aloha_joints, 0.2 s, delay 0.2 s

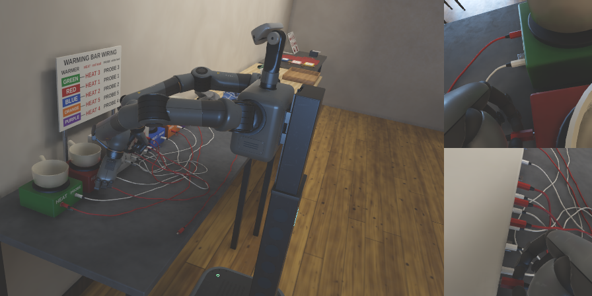R joints 93 9 -94 53 -89 84 -3, 564 111 92, 35 31 -88, -29 -86 -42, 0, tips 17 34 107, 25 55 109, 6 45 63, -14 43 56. L joints 83 66 -108 86 -96 64 -23, 568 293 28, 33 -28 -90, 32 -86 39, 0, tips 16 -35 107, 25 -55 109, 6 -45 63, -14 -43 57. Torso joints 700. Base. Camera -206 1378 827, 25 -88 -41, -93 -33 13
[1.457, 1.147, -1.890, 1.495, -1.670, 1.110, -0.404, 0.00, 0.016, -0.035, 0.107, 0.025, -0.055, 0.109, 0.006, -0.045, 0.063, -0.014, -0.043, 0.057, 1.624, 0.162, -1.637, 0.917, -1.562, 1.470, -0.051, 0.00, 0.017, 0.034, 0.107, 0.025, 0.055, 0.109, 0.006, 0.045, 0.063, -0.014, 0.043, 0.056, 0.700, 0.000, 0.000, 0.000]

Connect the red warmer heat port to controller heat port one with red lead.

[1.451, 1.123, -1.881, 1.450, -1.656, 1.110, -0.430, 0.00, 0.022, -0.058, 0.093, 0.023, -0.033, 0.091, 0.006, -0.045, 0.064, -0.014, -0.043, 0.057, 1.619, 0.140, -1.637, 0.858, -1.563, 1.467, -0.090, 0.00, 0.023, 0.058, 0.093, 0.023, 0.032, 0.090, 0.006, 0.045, 0.063, -0.014, 0.043, 0.056, 0.700, 0.000, 0.000, 0.000]
